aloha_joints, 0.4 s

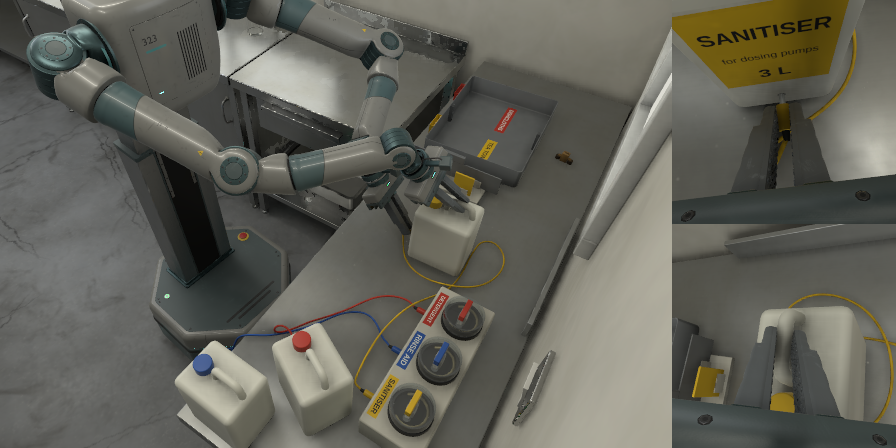R joints 65 -13 -55 48 -137 57 49, 806 256 1036, 45 50 -74, 14 -86 -50, 16. L joints 61 41 -91 103 -154 70 87, 681 238 867, 58 10 -81, 17 -99 0, 12. Torso joints 831. Base. Camera 1110 -559 1899, -43 50 -75, 76 65 0
[1.058, 0.712, -1.594, 1.794, -2.690, 1.216, 1.515, 0.10, 1.142, -0.235, -0.962, 0.838, -2.389, 1.003, 0.861, 0.12, 0.831, 0.000, 0.000, 0.000]

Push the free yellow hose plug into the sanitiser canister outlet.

[1.063, 0.697, -1.587, 1.748, -2.694, 1.196, 1.499, 0.00, 1.135, -0.244, -0.967, 0.804, -2.377, 0.989, 0.828, 0.00, 0.830, 0.000, 0.000, 0.000]
